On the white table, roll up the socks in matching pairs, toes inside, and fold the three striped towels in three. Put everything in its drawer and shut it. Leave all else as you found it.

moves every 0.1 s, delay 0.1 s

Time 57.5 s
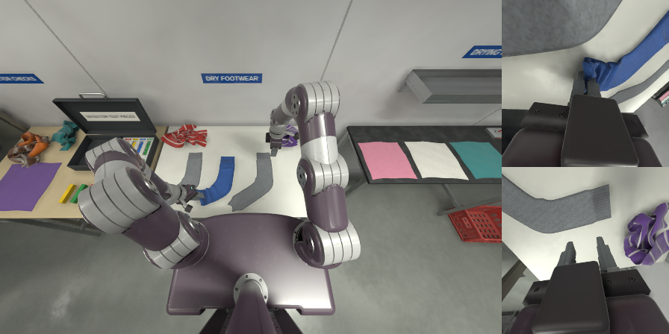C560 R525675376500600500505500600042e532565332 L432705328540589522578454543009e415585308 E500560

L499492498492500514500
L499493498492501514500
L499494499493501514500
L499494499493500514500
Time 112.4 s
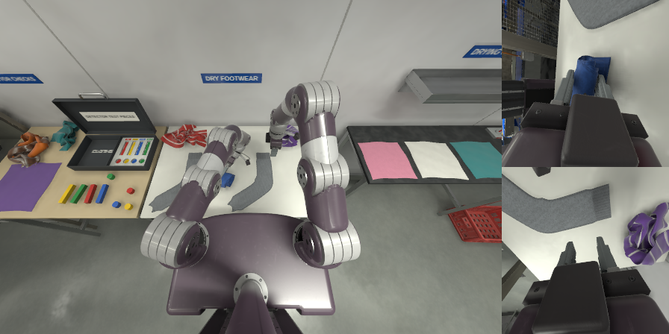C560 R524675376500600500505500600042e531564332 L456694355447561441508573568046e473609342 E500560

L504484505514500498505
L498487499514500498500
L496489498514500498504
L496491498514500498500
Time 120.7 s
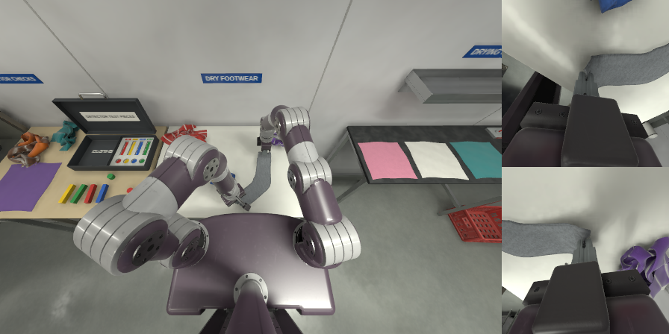C560 R516695389500600499501501600004e526586341 L479695320511599509581486557003e465569300 E500560

R500468498505500500500 L500469497
R499467497505500500500 L499467497
R498466496504500500500 L498466496
R497466496504500499500 L497467495
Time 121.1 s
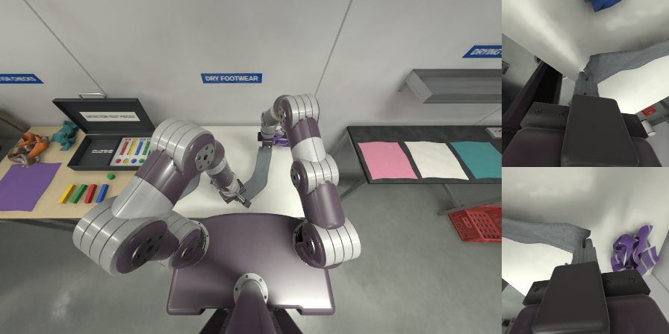C560 R516682388500600508501492600004e526572336 L479682319511599509581486557003e465556298 E500560

R496468496504500499500 L496469496
R494472496504500500500e499486492 L494472496e499471505
R490476497504500500500e496484488 L489477496
R485480498503500500500 L484482497
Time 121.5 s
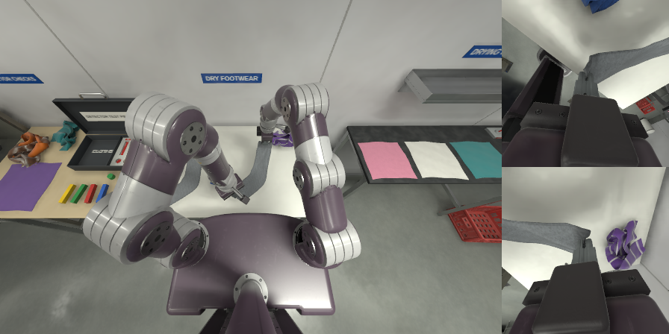C560 R514669387500599514501486599004e525563330 L477669318511599509581486557003e463543299 E500560

R478483498502500500500 L477485498
R474487497502500500500 L473488497
R482492498 L481493497
R493497499
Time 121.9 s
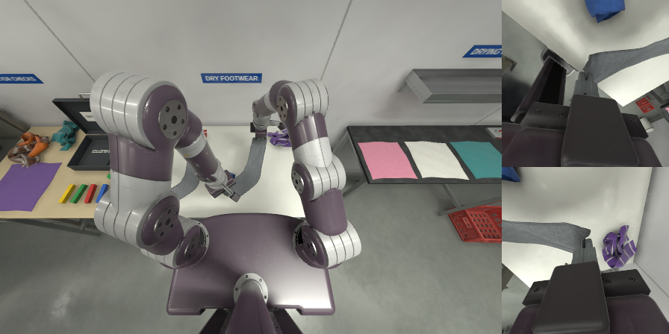C560 R505663386501599517501483598004e521561326 L468663317512599508581486557003e457539298 E500560

hold
hold
hold
hold
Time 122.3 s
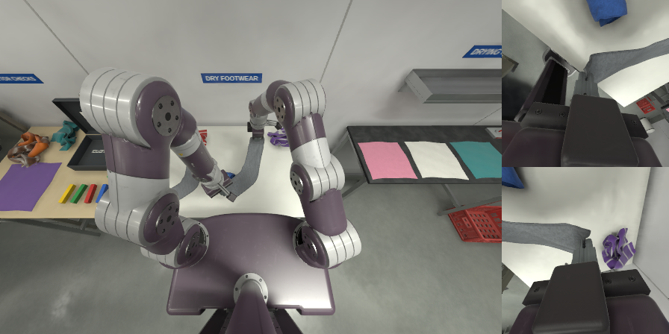C560 R504663386500599517501483599004e521561326 L468663317511599508581487557003e457539298 E500560

hold
L500499499
L500499499
hold
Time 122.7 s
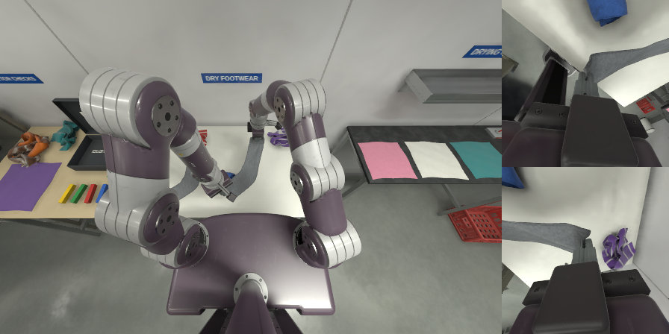C560 R504663386500599517501483599004e521561327 L468663317511599508581486557003e457538298 E500560

hold
hold
hold
B500501500
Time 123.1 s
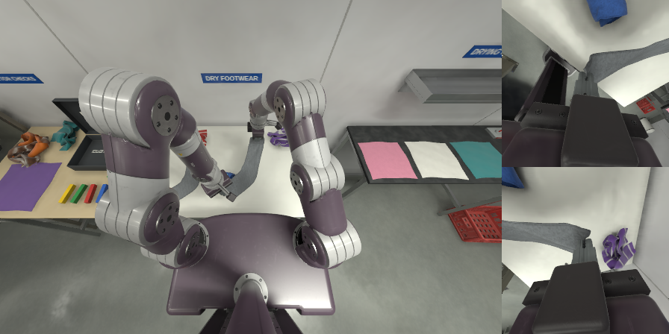C560 R504663386500599517501483599004e521561327 L468663317511599508581487557003e457538298 E500560

B500508500
B501520500
B501533500
B502544500
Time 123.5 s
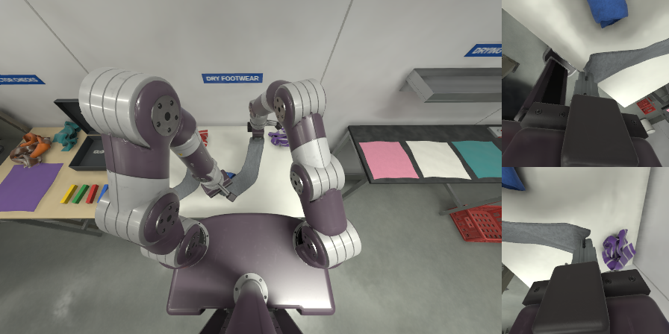C560 R503663386500599517501483598004e516561327 L466663317510599508581487557003e452538298 E500560

B502553500
L498500499500500499500 B502560499
B502564499
B503566500
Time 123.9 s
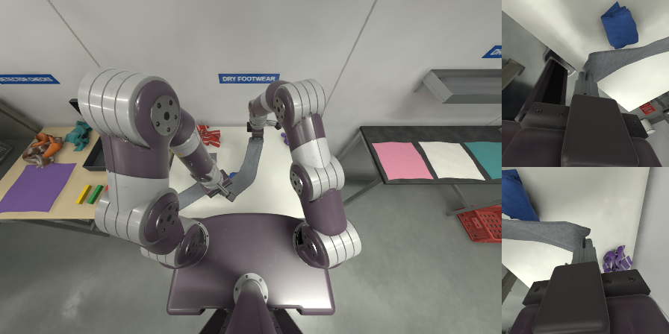C560 R504663386500599517501483599004e517561327 L467663317511599508581486557003e454539298 E500560

B503565500
B502562500
B502556500
B502547500
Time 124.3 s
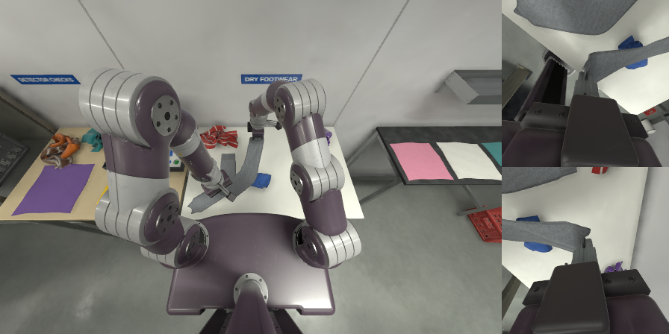C560 R504663386501599517501483599004e519561326 L468663317512599508581486557003e455539298 E500560

B501537500
B501526500
B500513500
hold
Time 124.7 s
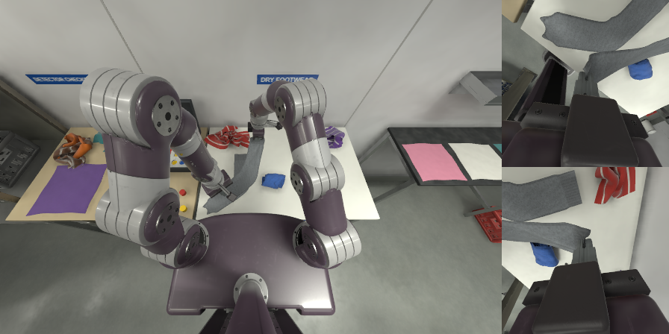C560 R505663386501599517501483599004e523561327 L469663317512599508581486557003e459539298 E500560

hold
hold
hold
hold
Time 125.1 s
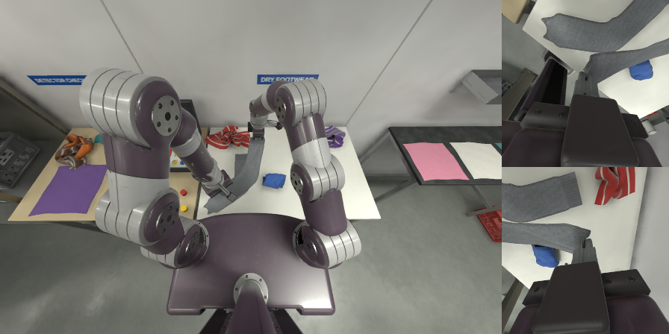C560 R504663386500599517501483599004e520561327 L467663317511599508581486557003e456539298 E500560

hold
hold
hold
hold
